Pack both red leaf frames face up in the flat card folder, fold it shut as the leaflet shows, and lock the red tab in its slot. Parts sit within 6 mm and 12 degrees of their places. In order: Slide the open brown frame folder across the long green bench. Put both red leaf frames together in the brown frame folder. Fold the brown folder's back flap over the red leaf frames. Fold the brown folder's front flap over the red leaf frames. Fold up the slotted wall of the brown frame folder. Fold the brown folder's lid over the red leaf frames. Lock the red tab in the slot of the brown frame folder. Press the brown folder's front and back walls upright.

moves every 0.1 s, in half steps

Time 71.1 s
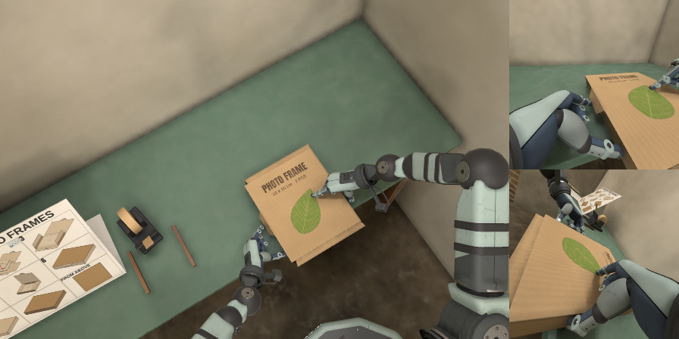C569 R531818346482597485402483512060t513491602i513591603m506536562r492534555e593720326 L492822317564562546558501418057t515507603i512411604m505463562r492467556e442754226

Ri500500499 L505502503497508497500t498500499
Ri500500499 L506502505498514499500t502500500
L504500505500518500500t501500500
L503498503500520500500t500503501i502502501
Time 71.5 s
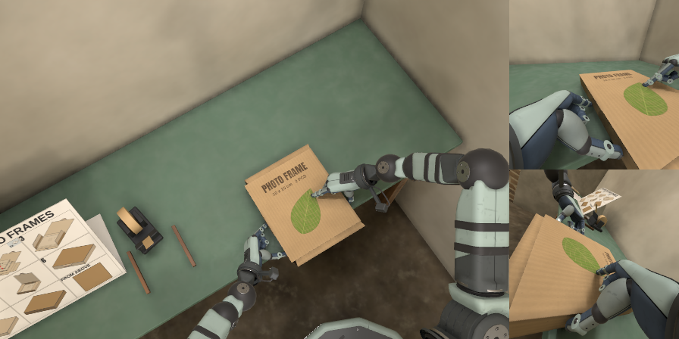C569 R531818346481597485402483512060t513491602i513591603m506536562r492534555e593720327 L493823318569562538549500413057t515507603i511411604m505463562r492467556e442753227

L501498504500520500500t497503501
L503498503500514500500t497503500i503502501
Lt501502500i504502501
Lt500501500i504501501
hold
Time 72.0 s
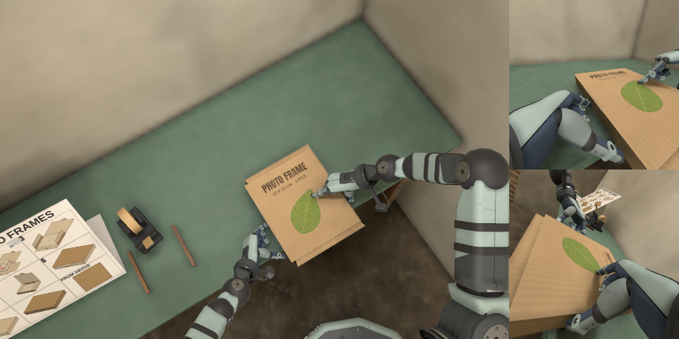C569 R531818346481597485402483512060t513491603i513591603m506536562r492534555e593720327 L493823318571562533542499409061t514511603i511412604m505463562r492467556e443752228

Rt502502500 Li505501501
hold
L507496502
L512496505i505501501
L512496505
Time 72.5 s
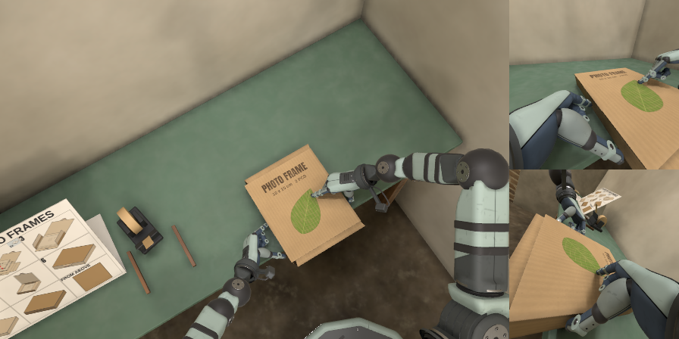C569 R531818346481597485402483512060t513491602i513591603m506536562r492534555e593720327 L493823318571562533543499410060t513510603i511411604m505463562r492467556e443752228

Ri501500499
Li506501501
hold
Ri501500499 L509494504
Li507501501
Rt503502500 L498494494504494501500
Ri501500499 L485494484504484501500
